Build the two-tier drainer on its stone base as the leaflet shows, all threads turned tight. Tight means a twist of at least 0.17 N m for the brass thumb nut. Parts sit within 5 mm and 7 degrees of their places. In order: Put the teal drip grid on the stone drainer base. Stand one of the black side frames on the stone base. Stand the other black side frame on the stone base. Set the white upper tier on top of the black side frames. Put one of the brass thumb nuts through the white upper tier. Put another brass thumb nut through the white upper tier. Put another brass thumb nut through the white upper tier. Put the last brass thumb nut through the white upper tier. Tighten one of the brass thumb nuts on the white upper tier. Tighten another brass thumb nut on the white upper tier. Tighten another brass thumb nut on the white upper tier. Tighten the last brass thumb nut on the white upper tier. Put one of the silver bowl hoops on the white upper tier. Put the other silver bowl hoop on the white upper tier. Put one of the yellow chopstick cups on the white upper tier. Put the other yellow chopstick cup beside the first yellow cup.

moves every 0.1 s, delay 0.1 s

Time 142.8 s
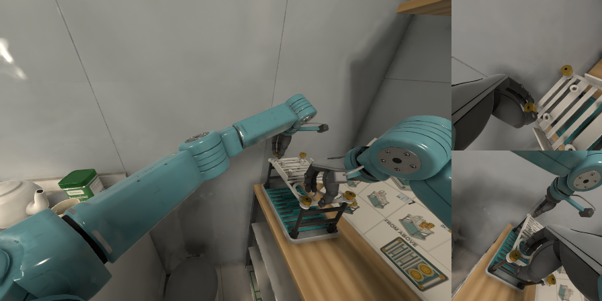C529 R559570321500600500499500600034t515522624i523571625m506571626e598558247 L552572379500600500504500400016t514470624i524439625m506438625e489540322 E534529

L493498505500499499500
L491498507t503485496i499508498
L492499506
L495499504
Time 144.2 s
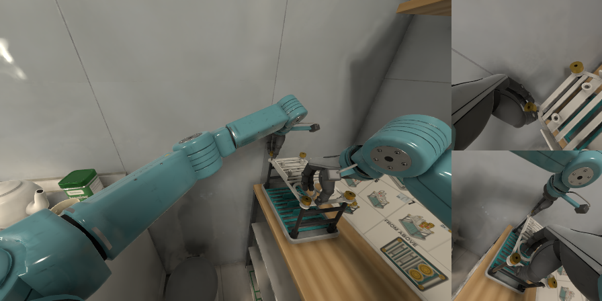C529 R557570323500600500499500600034t515522624i523571625m506571626e598556248 L548574381500600500504500400016t515470624i524439626m506438625e485542325 E534529

R498509503 L500505500
R499513501 L500503500
R500514501
R500512500
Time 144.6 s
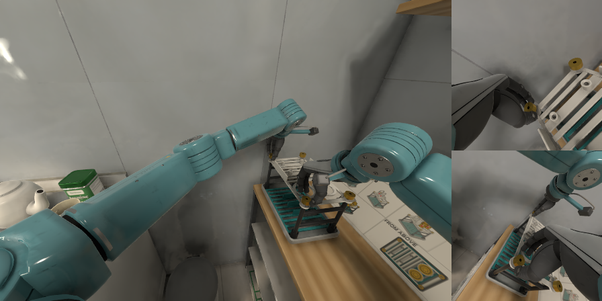C529 R556573324501600500499500600034t515522624i523571625m506571626e597557248 L548576382500600500504500400016t515470624i524439625m506438625e484543325 E534529

R500508500
R500503500
hold
hold
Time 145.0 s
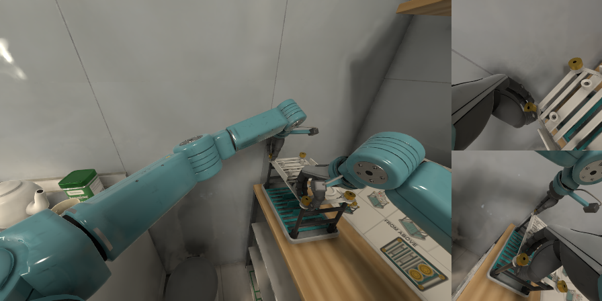C529 R556577325501600500499500600034t515522624i523571625m506571626e597559247 L548576382500600500504500400016t515470624i524439625m506438625e484543325 E534529

L500502500
L500504500
L500504500
hold
hold
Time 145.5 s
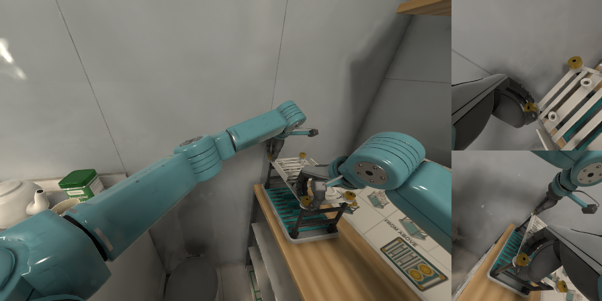C529 R556577325501600500499500600034t515522624i523571625m506571626e597559247 L548577382500600500504500400016t515470624i524439625m506438625e484544325 E534529

hold
Re504492499
Re510480496
Re513470494
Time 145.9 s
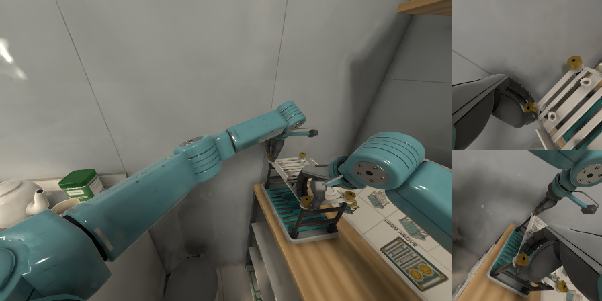C529 R556577325501600500499500600034t515522624i523571625m506571626e597558247 L548577382500600500504500400016t515470624i524439625m506438625e484544325 E534529

Re512467494
Re509466494
Re506466495
Re503466496
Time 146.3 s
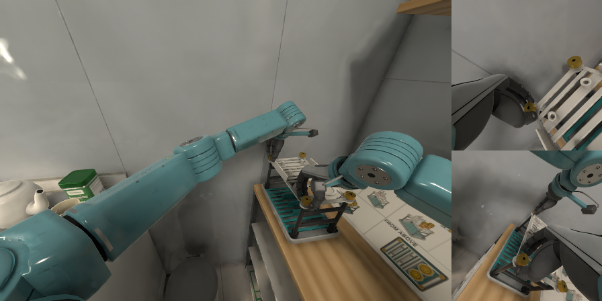C529 R556577325501600500499500600034t515522624i523571625m506571626e602544245 L548577382500600500504500400016t515470624i524439625m506438625e484544325 E534529

Re501468496
Re500476496
hold
hold
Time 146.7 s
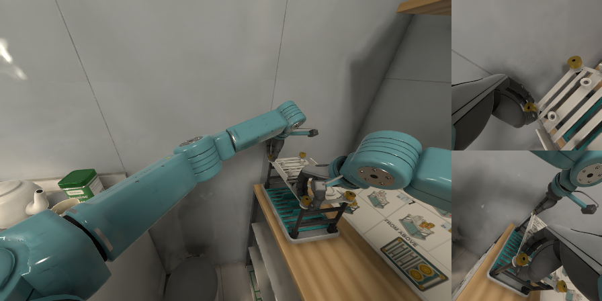C529 R556577324501600500499500600034t515522624i523571625m506571626e603532243 L548577382500600500504500400016t515470624i524439625m506438625e484544325 E534529

hold
hold
Rt500503500i500497500m500497500 L499499500500504500500t502483495i498509497
Rt500505500i500495500m500495500 L499499500500509500500t502482494i498510497m500509496
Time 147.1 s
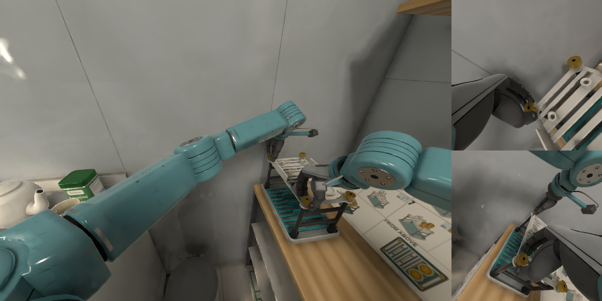C529 R556577325501600500499500600034t515522624i523571625m506571626e603531243 L548577382500600500504500400016t515470624i524439625m506438625e484544325 E534529

Rt500505500m500494500 L499500500500517500500e481502509
R500501500500501500500t500505500i500495500m500494500 L500500500500526500500t500482494
Rt500504500i500495500m500494500 L500500500500534500500
R500500500t500504500i500495500m500494500 L500500500499539500500
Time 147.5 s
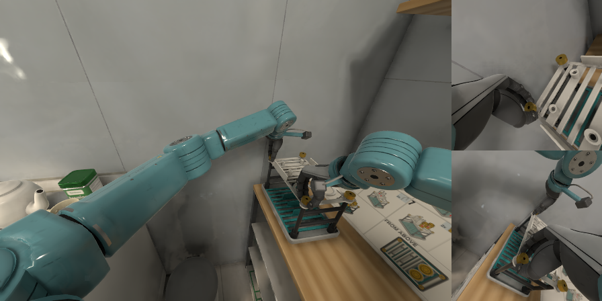C529 R556577325501600500500500600022t515528624i523565625m506564626e603531243 L548577382499600500475500403016t516470624i524439626m507438625e478545328 E534529

Rt500499500i500495500m500494500 L500500500499542500500
R500500500500501500500t501504499i500498499m500498499 L499499500500542499500
Rt501512497i500496498m500496497 L499499500500542499500
R499500500500502500500t502520494i499494497m500494496 L500500500500540500500
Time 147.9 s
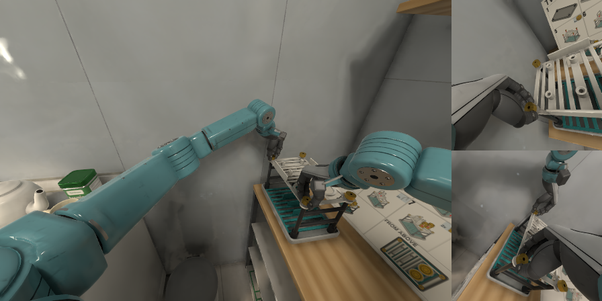C529 R556577324501600500501500600019t515527625i524562625m506561626e603531243 L548577381500600500425500434016t516469624i524439626m507438625e469548331 E534529

R500500500500510500500t502519494i499493498m500493496 L500499500500526500500
R500500500500520500500i499492498m500491497
R499499500500532500500
R499499500500542500500i498491497m499491496e475488519
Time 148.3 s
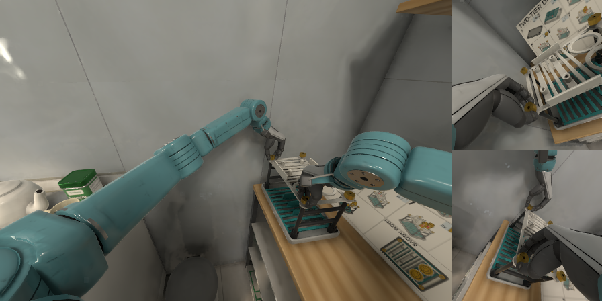C529 R556577324500600500521500598017t515530624i524563625m507562625e601530245 L548577382500600500408500460016t516469624i524439626m507438625e471547330 E534529

R499500500500546500500
R499500500500547500500
R500499500500547500500e463498523
R500499499500544499500
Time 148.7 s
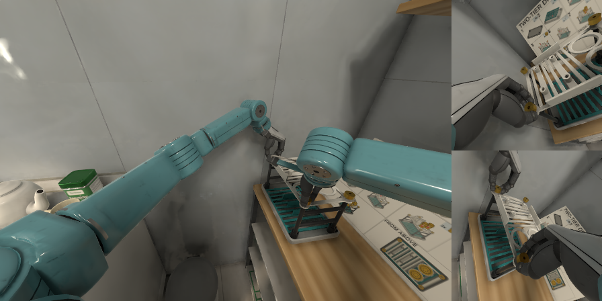C529 R556577325499600500577501564017t515530624i523562625m506561625e589527253 L548577382500600500408500460016t516470624i524439626m507438625e472547330 E534529

R499499499500528499500
hold
hold
R500499500500500500500
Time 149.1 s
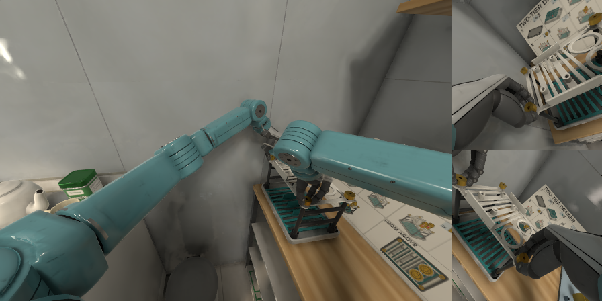C529 R556577324500600500594500535017t515530624i523562625m506561625e579528259 L548577382500600500408500460016t516470624i524439626m507438625e472547330 E534529

hold
Lt499482494m499508497
Rt502513496i499493498m500494497 Lt499487496i499508498m499506498
Rt501505499i500498499m500498499 Lt500496499i500503499m500502499
R500499500500499500500t500499500i500501500m500501500 Lt501501500i500499500m501500500
R500498500500498500500t500499500i500501500m500501500 L500498500500498500500t501501500i499498500m501499500
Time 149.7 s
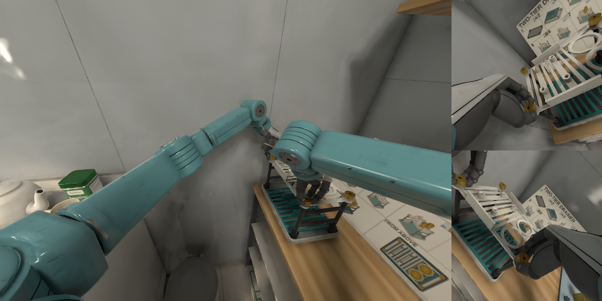C529 R556577325500600500594500535017t515530624i523563625m506562625e579528259 L548577382500600500408500460016t515470624i525439626m506438626e471547330 E534529

R500498500500495500500t500498500i500502500m500502500 L500497500500495500500t500502500i499498500m500498500
R500498499500488500500t500498500i500502500m500502500 L500498499500488500500t500502500i500498500m500498500
R500499500500479500500t500495500i500505500m500507500e517494490 L500499500500479500500t500505499i500493499m500494499
R500500500500464500500t500496500i500505500 L500501500500464500500t500505500i500492500
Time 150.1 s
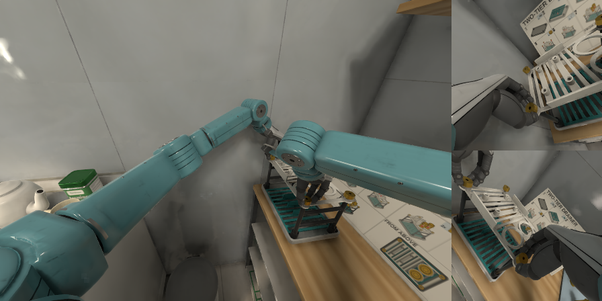C529 R556577325500600500591500541022t515527624i524565625m506563625e581527258 L548577382500600500411500455021t516472624i524436626m507436626e471547330 E534529

R500500500500451500500 L500501499500451500500i500495500m500495500
R501500499500445501500 L501500499500445500500t499501500
R501500499500445501500e536510473 L501499500500445499500
R500500500500450500500 L500499500500449500500
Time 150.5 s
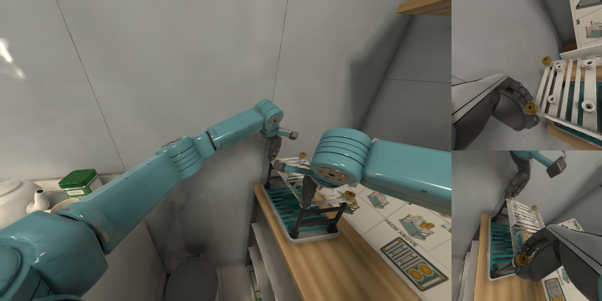C529 R556576325501600500546500589031t515524624i524570625m506570625e596528249 L548577382499600500458500409032t516477624i524429626m507430625e473547329 E534529

R500500500500455500500 L500500500500454500500
R500500501500464501500 L501500500500464500500
R501500501500480501500 L500500499500480501500
hold
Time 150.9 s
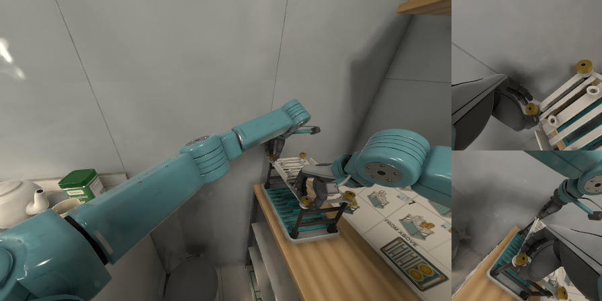C529 R556576324500600500482500598032t515523624i524570625m506570625e604533242 L548577382500600500523500403032t515476624i524429626m507430626e490542321 E534529

R499500500 L499500500
hold
hold
hold
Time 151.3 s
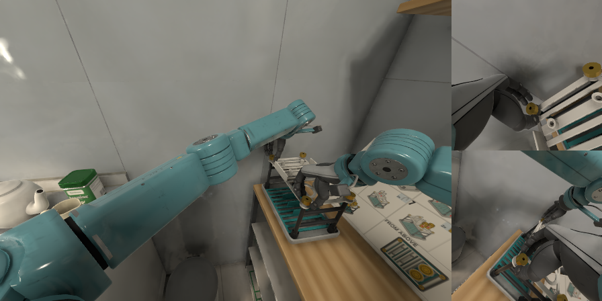C529 R556576325500600500477500597032t515523624i524570625m506570625e604534242 L548576382500600500528500404032t515476624i524429626m507430626e493540319 E534529

R500501500t501501500i500499500m500499500 L500501500t500499501i500503500m500502500
R500502500t501505500i500496500m500495500 L500502500t500496501i500506500m500506500
R500502500 L500502500t500495500i500506500
Rt500504500i500496500m501495500 Lt500494500i500507500m500506500
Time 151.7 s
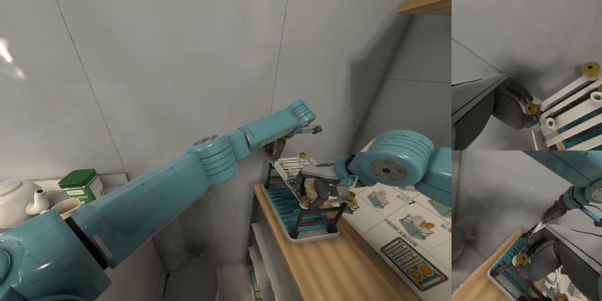C529 R556577325500600500477500597027t515526624i524568625m506567625e604534242 L548577381500600500528500404026t515475625i524433626m507433626e493541319 E534529

R500500500500501500500t500503500i500496500m501495500 L500500500500501500500t500494500i500507500m500506500
Rt500503500i500496500m500495500 Lt500495500i500507500m500506500
Rt500503500i500495500m500495500 L500501500500501500500t500498499i499503499m500501499
R500500500500502499500t500499500i500495500m499500500 L500501500500502500500t501491497i499505498m499503498
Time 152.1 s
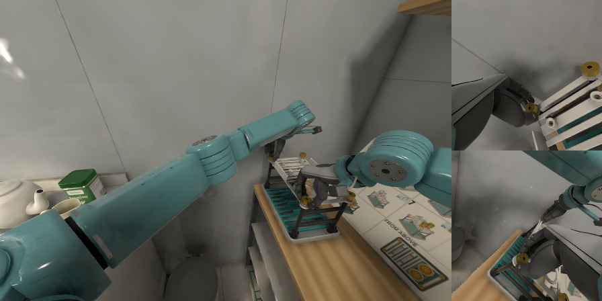C529 R556577325500600500478500597020t515528624i524564625m507562626e605534242 L548577382500600500527500404018t515472625i525438627m507438626e493541319 E534529

R500500500500510500500t500504499i500499499m500498499 L500501500500510500500t502483495i498507497m499506497
R500500500500520500500t501511497i499497498m500495497 L500500500500520500500t502479493i498510496m499508496
R500501500500531500500t501515496i499496498m500494497e490487508 L499500500500531499500e463511521
R499500500500539500500 L500500500500538499500t501481494i498511497m500508497
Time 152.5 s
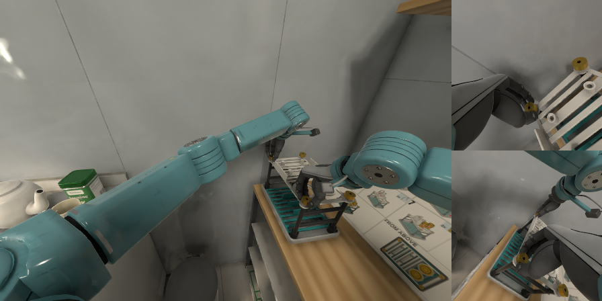C529 R556577324500600500498500600018t515529624i524563625m507561625e603533243 L548577381499600500507500400016t516470624i524439626m506439625e487543323 E534529

R499500500500542500500i499495499 L499500500500542500500i498511497
R500500500500543500500t502513497i499494499m499493498 L500500500499543500500
R500500500500543500500t503514496i499493498m499492497e470490521 L500500500499543500500
R500500500500543500500t503516495i499492498m500491497 L500500501500543500500
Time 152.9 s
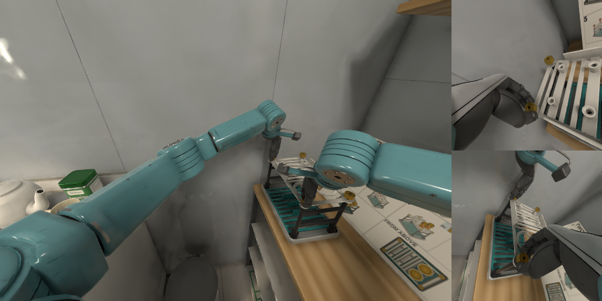C529 R556577324500600500556500583017t515530624i524563625m506561625e595528249 L548577381499600500448500414016t516469624i524439626m506439625e473548330 E534529

R500500500500543500500t503517495 L500500501500543500500
R500500500500540500500t502518494i498491497 L500500500500540500500
R499500500500525499500 L500500500500525499500
R499500500500509499500
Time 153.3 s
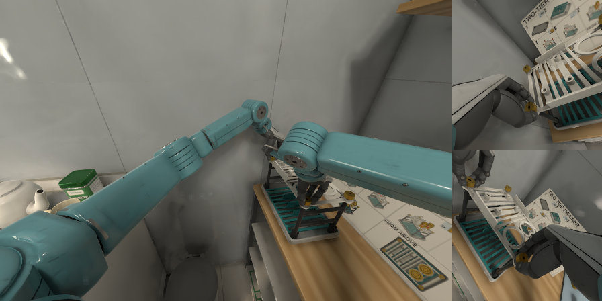C529 R557577324500600500592500538016t516530624i524562625m507561625e582527258 L548577381500600500410500457016t516469624i524439626m506439625e471548330 E534529

L500500500500502500500
Lt499482494
hold
Rt501513496i499493498m499493497 Lt499486496i498508497m500506497
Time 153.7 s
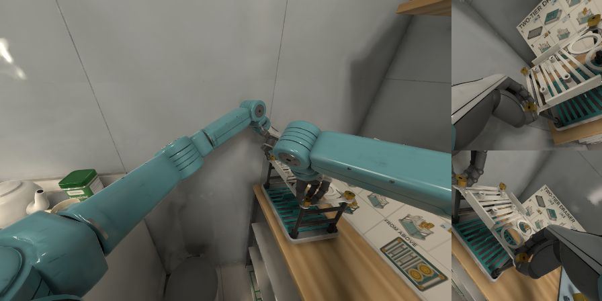C529 R556577325500600500594500535016t516530624i524562625m507561625e579528259 L548577382500600500408500460016t516469624i524439626m506439625e472548330 E534529

Rt500504499i500498499m500498499 Lt500495499i499503499m500502499
Rt500499500i500501500m500501500 L500499500500499501500t501501500i500499500m500499500
R500499500500498500500t500499500i500501500 L500498500500498501500t501501500i500499500m500499500
R500498500500495500500t500498500i500502500m500502500 L500498500500495500500t501502500i500498500m500498500
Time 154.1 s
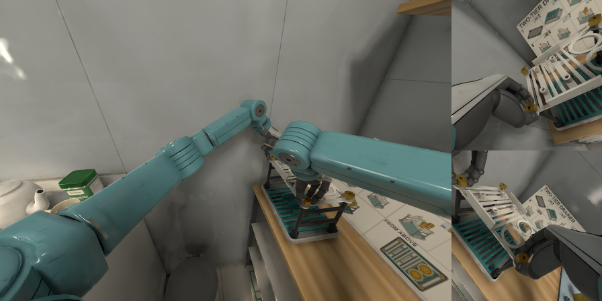C529 R556577324500600500593500536019t516529624i524564625m507562625e579528259 L548577382500600500409500459019t516471625i524437626m506437625e472547330 E534529

R500498500500488500500t500498500i500502500m500502500 L500498500500488500500t500502500i500498500m500498500
R500498500500479500500t500494500i499506500m500507500 L499499500500479500500t500505500i500493500m500494500e491501503
R501499500500465501500t500495500m500509499e529496483 L500500499500465500500t500506500i500493500m500494500
R501500500500453501500t500497500m500506500 L500501500500453500500t500504500
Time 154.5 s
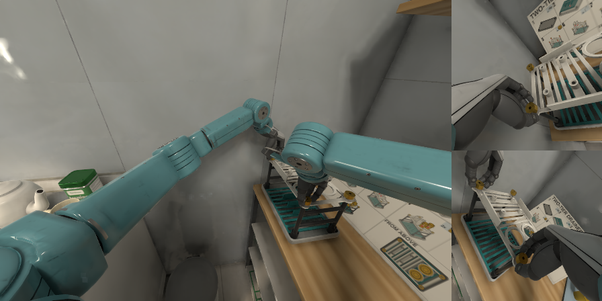C529 R556576325501600500582500557027t515525624i524568625m507567626e583527257 L547576382499600500421499439027t516475625i524433626m506433625e470547330 E534529

R501500499500447500500m500502500 L501500499500446500500t500501500i499498499
R500501499500445500500e535510474 L501500500500445500500
R500500500500448500500 L500499501501448500500
R500500500500453501500 L500500500501453500500
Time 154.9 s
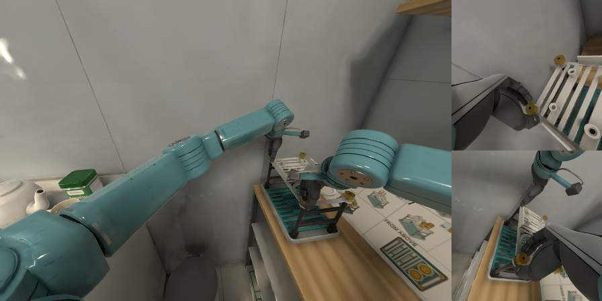C529 R556576324501600500520500598032t515523624i524570625m507571625e599529247 L548577382500600500485500401032t516477625i524429625m506430625e477546328 E534529

R501500501500463501500 L500500499500462500500
R501500501500480500500 L500500499500479500500
hold
R499500500500499500500
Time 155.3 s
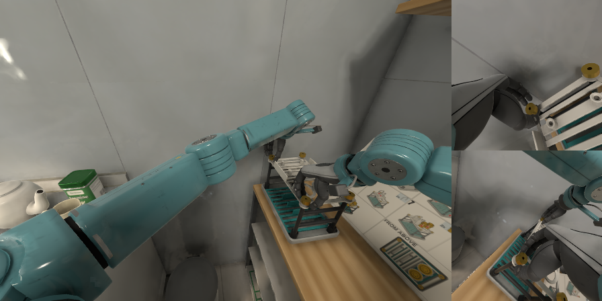C529 R556576325501600500478500597032t515523624i524570625m507571625e604533242 L548577382500600500528500404032t516477625i523429625m506430625e492541320 E534529

Lt499500500
hold
hold
R499501500t500501500i500498500m500498500 L500502500t500497500i500501500m500502500
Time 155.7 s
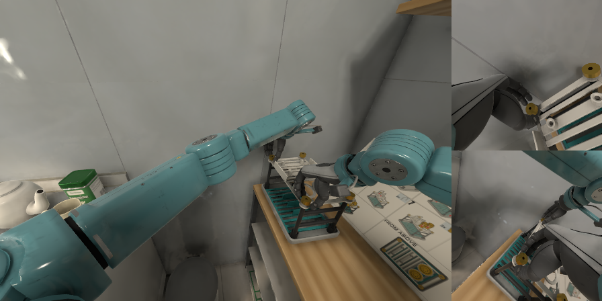C529 R556576324501600500477500597032t515523624i524570625m507571625e604534242 L548577382500600500528500404032t515477625i523429625m506430625e493541319 E534529

R500503500t500505500i500495500m500495500 L500503500t500494500i500504500m500505500
Rm500495500 Lm500505500
R500501500500501500500i500495500m500495500 L500501500500501500500t500495500i500504500m500505500
Rt500503500i500495500m500495500 L500500500t500495500i500504500m500505500
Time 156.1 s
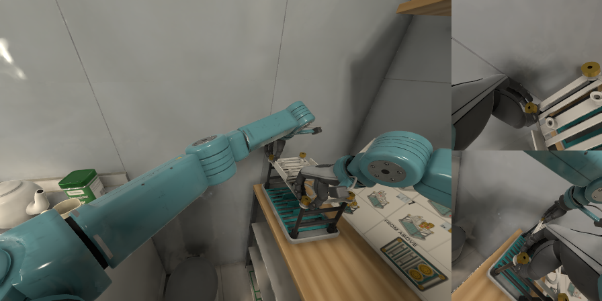C529 R556577324501600500477500597023t515527624i524566625m507566625e604534242 L548577382500600500528500404024t515472625i523433625m506434625e493541319 E534529

Rt500503500i500495500m500495500 Lt500500499i500504500m500505500
R500500500500501500500t500501500i500495500m500495500 Li500504500m500501499
R500500500500503500500t500502499i500498499m500498499 L500500500500502500500t500501499i500504500m500500499
R500500500500510500500t501510497i499496498m500496498 L500500500500511500500i500504500
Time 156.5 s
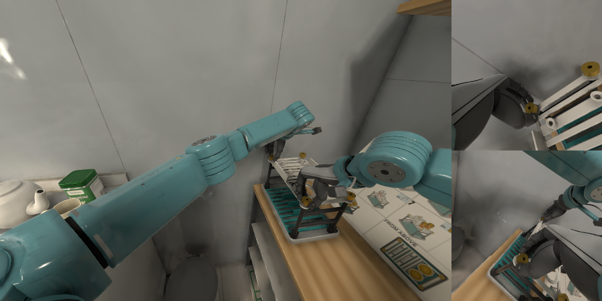C529 R556577324500600500479500598019t515527625i524561626m507562626e604534242 L548577382500600500527500404021t515473624i523437625m506437625e492541320 E534529

R500500500500520500500t501518495i499494498m499494497e495491504 L500500500500520500500t500496500i500501500m500503500
R500500501500530500500t502519495i499493498m499493497 L499500500500531500500t501488497i499503498m500506498e465510520
R500500500500538500500i499492498m499492497 L499500500499538500500t501483495i499506497m499508497
R500500500500542500500i498490497m500491496 L499500500499542500500t501483495i499507497m499508497
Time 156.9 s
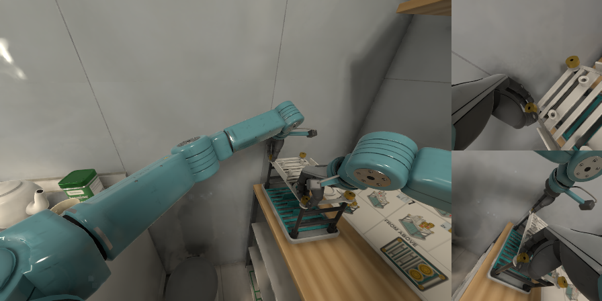C529 R556577325500600500512500599016t515531624i524562625m506562625e602531244 L548577382500600500493500400018t516471624i523438625m506438625e483545326 E534529

R500500500500543500500e474490520 L500500500500543500500i499508498
R500500500500543500500 L500500500500543500500i499509498m500508497
R500499500500543500500 L500499500499543500500
R500499500500543500500e465497521 L500500501499543500500t499485495
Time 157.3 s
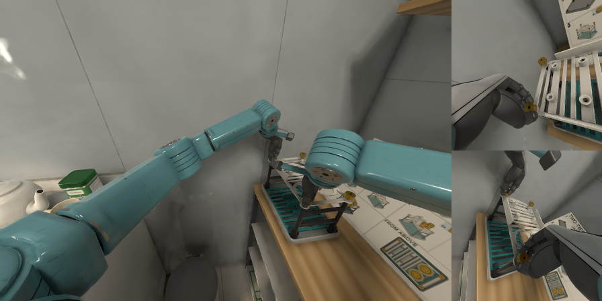C529 R556577324500600500568501573016t515530624i524561625m506561625e592527252 L548577381499600500436500423016t516469624i524438625m506439625e471548330 E534529

R500500500500540499500 L500500501500540499500
R499500500500525499500 L500499500500525499500
R499500500500509500500
L500500499500502500500t499487496i498506497m500507497
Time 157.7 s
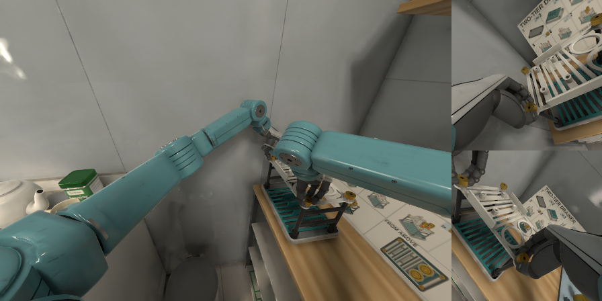C529 R556577324500600499593500536016t515530624i524561625m506561625e579527259 L548577382500600500409500459016t516470624i524438625m506439625e472547330 E534529

Lt499490497i499505498m500506498
hold
Rt502513496i499493498m500494498 Lt499492498i499504499m500504498
Rt501504499i500498499m500498499 Lt500497500i500501500m500502500
R500499500t500499500i500501500m500501500 L500499500500499501500t500501500i500499500m500499500
R500498500500498500500t500499500i500501500m500501500 L500498500500498501500t500501500i500499500m500499500
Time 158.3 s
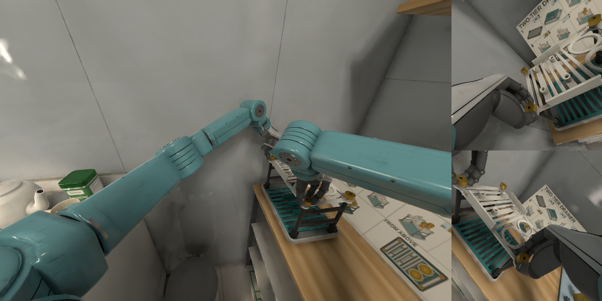C529 R556577324500600500593500536017t515530624i524562626m507562625e579527259 L548577381500600500408500460017t516470624i524438625m506438625e472547330 E534529

R500498500500495500500t500498500i499502500m500502500 L500498500500495500500t500502500i500498500m500498500
R500498500500488500500t500498500i500502500m500502500 L499498500500488500500t500502500i500498500m500498500
R500499500500479500500t500494500i500507500m500506500 L499500500500479500500t500505500i500495500m500493500e491501503
R500500500500465500500t500495500i500507500m500507500 L500500500500465500500t500504500i500495500
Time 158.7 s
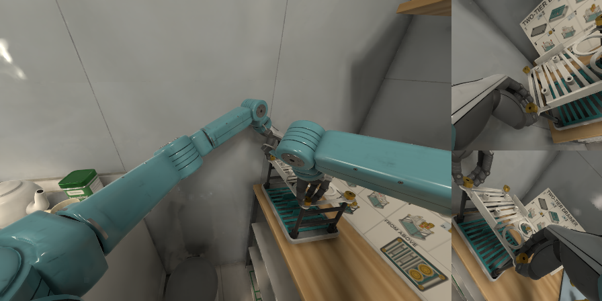C529 R556577325500600500590500544022t515528624i524564626m506565626e581527258 L548577381500600500412500452022t516473624i524435625m506436626e471547330 E534529

R501500500500453500500t500497500i500505500m500505500e537501477 L501500500500453500500
R501500499500447500500 L501500500500446500500
R500500499500445501500e536509473 L501499500501445500500i500499500
R500501500500449501500 L500500500501448500500
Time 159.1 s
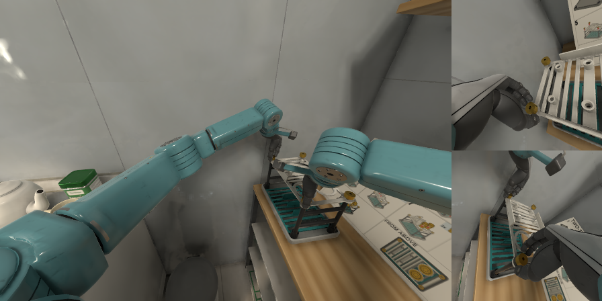C529 R556576325501600500547500588032t515523624i524570626m507571626e595527249 L548577382500600499457499410031t516476624i524431625m506430625e473546330 E534529

R501500500500454500500 L500500500500453500500
R501500500500463500500 L500500500500462500500
R500500501500479501500 L500500499500479500500
R500500501
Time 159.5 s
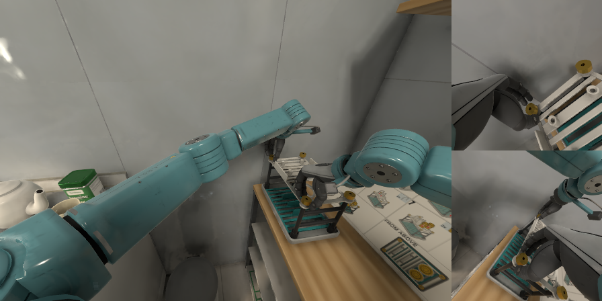C529 R556576324501600500483500598032t515523624i524570626m507571626e604533242 L548576382500600500523500403031t516476624i524430625m506430625e490541321 E534529

hold
hold
R500501499t501505500i500495500m500495500 L500501500t500496500i500504500m500505500
R500503500i500494500 L500502500
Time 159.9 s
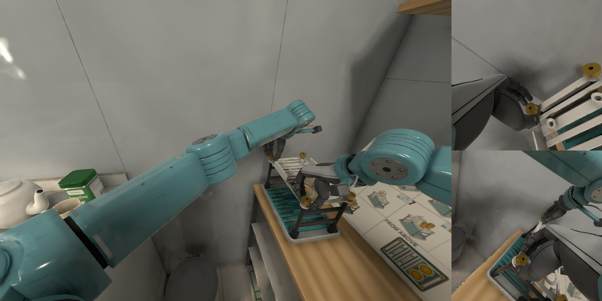C529 R556576325500600500477500597032t515523624i524570626m507571626e605534242 L548577382500600500528500404031t516476624i524430625m506430625e493540319 E534529

Ri500494500m500494500 Lt500496500i500504500m500505500
R500501500500501500500t500504500i500494500m500494500 L500501500500501500500t499496500i500505500m500506500
Rt500504500i500494500m500494500 Lm500505500
Rt500501500i500494500m500497500 Lt500499500i500505500m500506500
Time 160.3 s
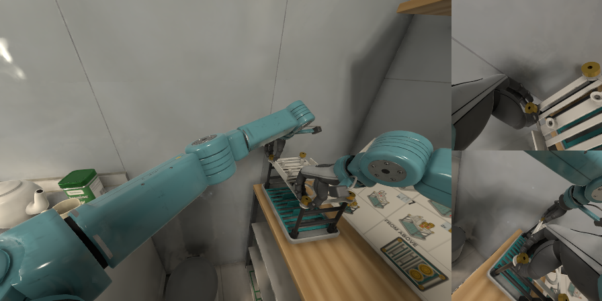C529 R556577325500600500477500597021t515528624i524564626m506564626e604534242 L548577382500600500528500404022t515472624i524435625m506436626e492541320 E534529

Rt500503499i499497499m500498499 L500500500500501500500i500501500m500501499
R500500500500502500500t501511497i499496498m500495497 L500500500500503500500t501493498i499502499m500503498
R500500500500511500500t501518495i498493497m499493497e497493502 L500500500500510500500t501485496i499505498m500505497
R500500500500520499500t501514496i499494498m499495498 L500500500500520500500t501481494i498508497m500508496
